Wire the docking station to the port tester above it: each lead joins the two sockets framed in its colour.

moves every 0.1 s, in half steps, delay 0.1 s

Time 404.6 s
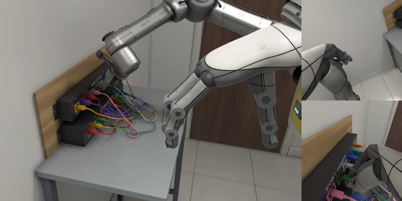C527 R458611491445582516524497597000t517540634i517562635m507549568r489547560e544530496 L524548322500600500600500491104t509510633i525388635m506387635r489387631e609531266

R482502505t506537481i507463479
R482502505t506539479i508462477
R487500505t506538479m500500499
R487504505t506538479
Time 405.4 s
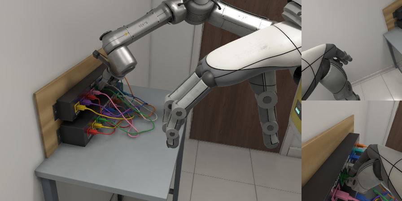C527 R455611492446583516524497597000t517541633i517562635m507549567r489547560e543532495 L524548322500600500600500491104t509510633i525388635m506387635r489387631e608531266

R486502508t505538479
Rt505538479
Rt505538479
Rt505538479
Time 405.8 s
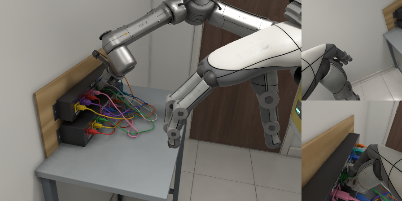C527 R455611492446583516524497597000t517541633i517562635m507549567r489547560e542533495 L524548322500600500600500491104t509510633i525388635m506387635r489387631e608531266

Rt505538479
R490502506t505538479
R499500503t505538479
R510500501t505538479
R512498500t505538479
R509498499t505538479
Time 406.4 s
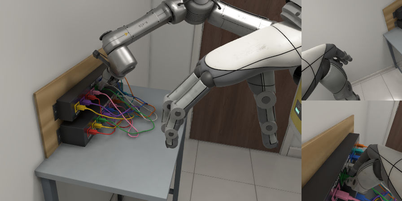C527 R455611492445582516524497597000t517541633i517562635m507549567r489547560e543531495 L523548322500600500600500491104t509510633i525388635m506387635r489387631e608531266

Rt505538479
Rt505538479
Rt504530486i506470485
R503498501t501511496i502489496
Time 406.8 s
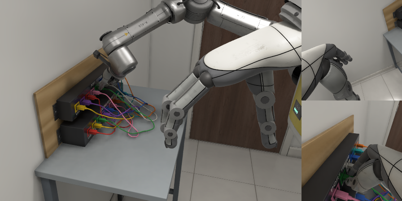C527 R456611492445582516524497597000t517541633i517562635m507549567r489547560e543531496 L524548322500600500600500491104t509510633i525388635m506387635r489387631e609531266

R501498502t500499500i500501500
R507494500
R513490499
R519480496t500500499i500500499
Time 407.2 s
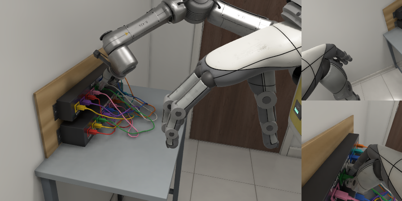C527 R456611492445582516524497597002t517539634i517565636m507548567r489547560e543531495 L524548322500600500600500491104t509510633i525388635m506387635r489387631e609531266

R520472491t500498499i500502499
R518464478t499492500i499507500m500499503r500499503
R515460466t498490501i499508501m500499504r500497506
R509460447498500501500i499505501m499499509r500497508
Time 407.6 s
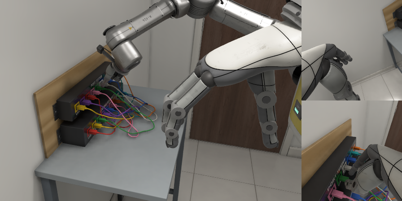C527 R460605488445582516524497597007t516535633i517569635m507548569r489546561e545526496 L524548322500600500600500491104t509510633i525388635m506387635r489387631e609531266

R501464430m499501505r500498507
R495472420498500501500m500500503r500499505
R495480415497500502500m500500502r500500503
R495492422m500500502
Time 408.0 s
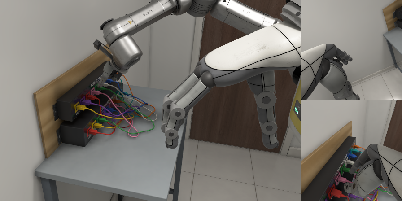C527 R459598473445582515524499597015t515529634i516573636m507547575r489543570e544524488 L524548322500600500600500491104t509510633i525388635m506387635r489387631e609531266

R493502435m500500502r500500501
R489514453m500500502
R487522473498498501500m500500502
R485524490m500500502
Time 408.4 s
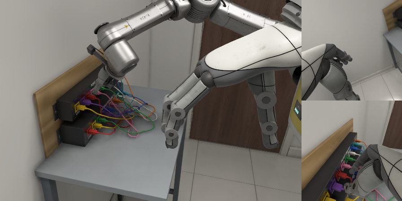C527 R457600461445582514524500597015t515529634i516573636m507547577r489543571e542527478 L524548322500600500600500491104t509510633i525388635m506387635r489387631e609531266

R487520501m500500502
R491516505m500500502
R496510505
hold
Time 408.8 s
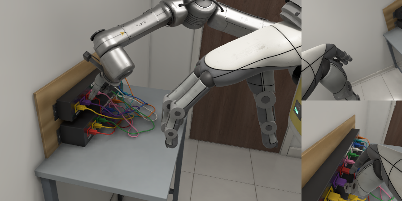C527 R454604460444582513523500597014t515529634i516572636m507547580r489543571e540531475 L524548322500600500600500491104t509510633i525388635m506387635r489387631e609531266

hold
hold
R499502503
R496508505
R491516505500502500500
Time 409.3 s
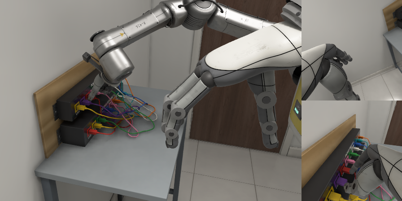C527 R453605460444582513523500597014t515529634i516572636m507547580r489543571e540532475 L524548322500600500600500491104t509510633i525388635m506387635r489387631e609531266

R488520507
R487522505
R487520505
R490518506
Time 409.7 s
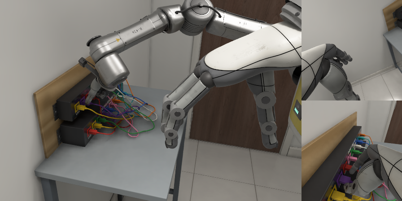C527 R450609461444582514524500597014t515529634i516572636m507547580r489543571e538536473 L524548322500600500600500491104t509510633i525388635m506387635r489387631e609531266

R493512504
hold
R501500502
Rt500501500i500497499
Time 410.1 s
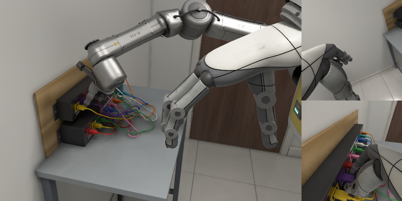C527 R449612461444582514524500597014t515529634i516572636m507547580r489543571e537540472 L524548322500600500600500491104t509510633i525388635m506387635r489387631e609531266

Rt501504501i501494500
Ri500494500
R504498502t501505500
Rt501506500i500494500
Rt501504500i500499500
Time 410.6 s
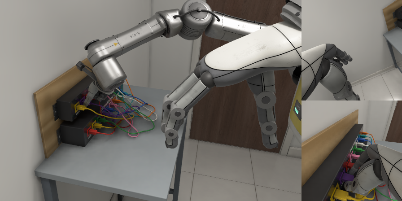C527 R448612462444582514524500597008t516533635i516567636m507547580r489543571e537540472 L524548322500600500600500491104t509510633i525388635m506387635r489387631e609531266

Rt502516495i503484495m500500499r500500499
Rt504531487i506470486m500500496r500500497
Rt505542478i508460477
R499496503t505540479m500500496r500500497
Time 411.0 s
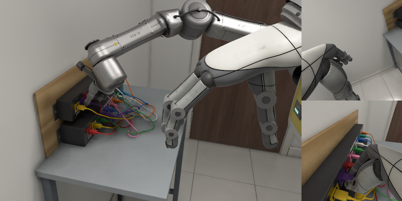C527 R449612461444582514524500597004t516536635i517565636m507547579r489543570e537540472 L524548322500600500600500491104t509510633i525388635m506387635r489387631e609531266

R496496505t505541479i509459477m500500497r500500497
R492496507t505540479m500500497r500500497
R491500508t505540479i509459476m500500497r500500497
R489502509t505540479m500500497r500501497
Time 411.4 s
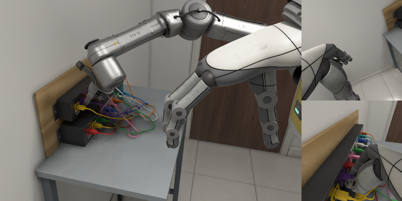C527 R448611462444582514524500597003t516537634i517565636m507547574r489543566e537540472 L524548322500600500600500491104t509510633i525388635m506387635r489387631e609531266

R489502509t505540479m500500497r500501497
Rt505540479m500500497r500501497
Rt505540479m500500497r500501498
Rt505540479m500501497
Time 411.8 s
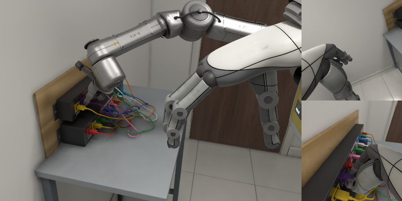C527 R448611461445582514524500597003t516537634i517565635m507548571r489544562e537541472 L524548322500600500600500491104t509510633i525388635m506387635r489387631e608531266

Rt506541479i509459477r500502499
Rt506541479
R500500504t506541479
R510498501t506541479
R510498501500500500500t506541479
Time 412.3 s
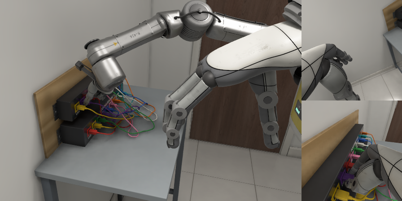C527 R448611461444582514524500597003t516537634i517565636m507549568r489547560e537541472 L524548322500600500600500491104t509510633i525388635m506387635r489387631e608531266

Rt506541479
Rt506541479
Rt506541479
Rt504532486i507468485
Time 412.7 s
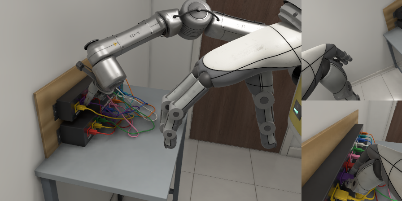C527 R448611461444582514524500597003t516537634i517565636m507549568r489547560e537539473 L523548322500600500600500491104t509510633i525388635m506387635r489387631e609531266

R504498502t501511497i502488497
R501496502t500499500i500501500
R507494500
R515488498i500501499
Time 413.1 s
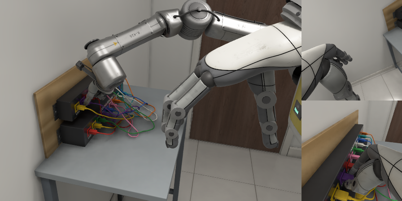C527 R448611461445582514524500597007t516535634i517567636m507548568r489547560e537540472 L524548322500600500600500491104t509510633i525388635m506387635r489387631e609531266

R521476497t500500499
R528464496t500499500i500501500
R534452495t499494500i499505500m500500502r500499502
R541442495t499492500i500508500m500499505r500499505
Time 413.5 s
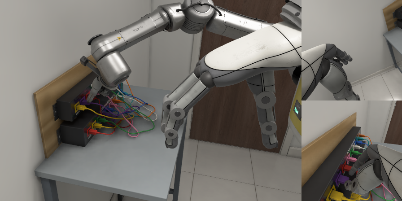C527 R453606460444582514524500597008t516534634i517568635m507548568r489547560e539535474 L524548322500600500600500491104t509510633i525388635m506387635r489387631e609531266

R547434494t499490500i500510500m500497506r500499506
R551432496499502498500t498490500i500511500m499499507r500499506
R553440511499504498500t498489500i500511500m499500507r500499505
R555450528500508500500t498489500i500511500r500498504
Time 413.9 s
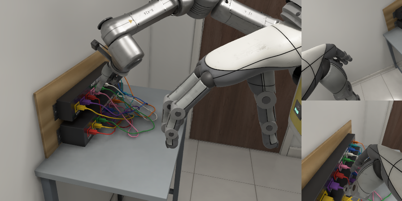C527 R462593459444582514524500597025t514523634i516580635m507546575r489545568e543523478 L524548322500600500600500491104t509510633i525388635m506387635r489387631e609531266

R558466550500510500500t498489500i500511500m500500503r500499503
R560478565499514498500t499491500i500508500m500500502
R563486577499516498500e527472556
R563488582500516500500e530474557
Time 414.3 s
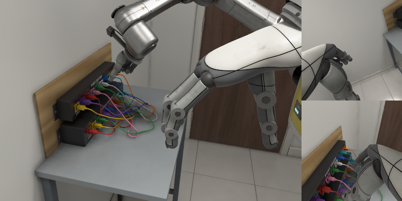C527 R474587469445582517531501595044t512510634i516593635m507547580r489544571e549515488 L524548322500600500600500491104t509510633i525388635m506387635r489387631e609531266

R564488583502516499500e532478560
R562488584501516497500e533482562
R562490584499516498500
R562490584500516500500
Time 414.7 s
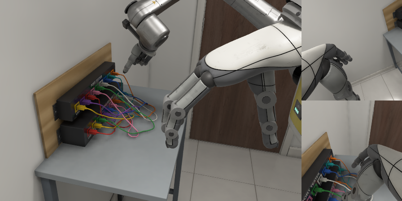C527 R486585486447582523541500591046t512508634i516593635m506547580r489544571e556509501 L524548322500600500600500491104t509510633i525388635m506387635r489387631e609531266

R562490584502516499500
R562490584501516497500
R562490584499516498500
R564490583500516500500
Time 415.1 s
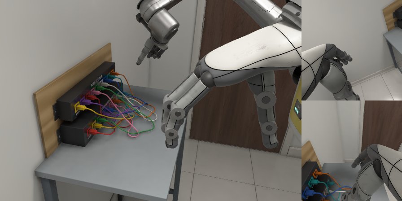C527 R499583503450582528550501586046t512508634i516594635m506547580r489544571e566506514 L524548322500600500600500491104t509510633i525388635m506387635r489387631e609531266

R564490583500516500500e550494552
R561490583500516500500
R561488583502516499500
R560490581502516499500
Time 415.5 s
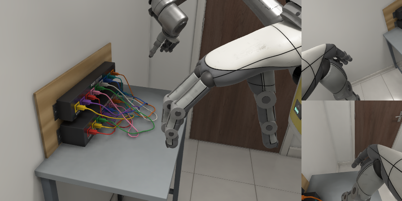C527 R511581520453582533559501581046t512508634i516594635m506547580r489544571e578504527 L524548322500600500600500491104t509510633i525388635m506387635r489387631e609531266

R556490574500516500500
R547492563500512500500
R535494545502510499500
R522496527
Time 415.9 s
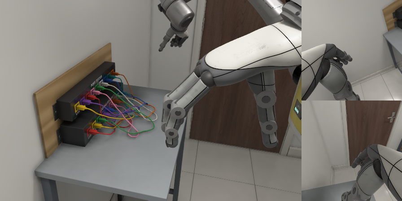C527 R522579534456582538566501575046t512508634i516594635m506547580r489544571e589506538 L524548322500600500600500491104t509510633i525388635m506387635r489387631e609531266

R510498513
R505498504
hold
hold
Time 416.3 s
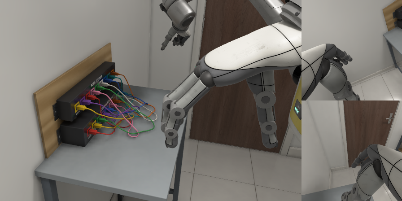C527 R524579537457582539568500574046t512508634i516594635m506547580r489544571e592507540 L524548322500600500600500491104t509510633i525388635m506387635r489387631e609531266

hold
hold
hold
hold
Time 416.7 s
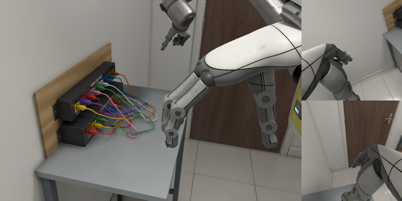C527 R524579537457582539568500574046t512508634i516594635m506547580r489544571e592507540 L524548322500600500600500491104t509510633i525388635m506387635r489387631e609531266

hold
hold
hold
hold
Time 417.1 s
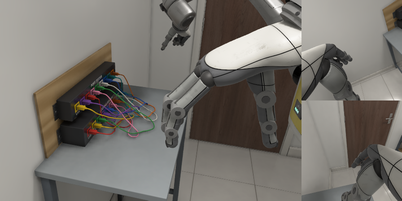C527 R524579537457582539568500574046t512508634i516594635m506547580r489544571e592507540 L524548322500600500600500491104t509510633i525388635m506387635r489387631e609531266

done
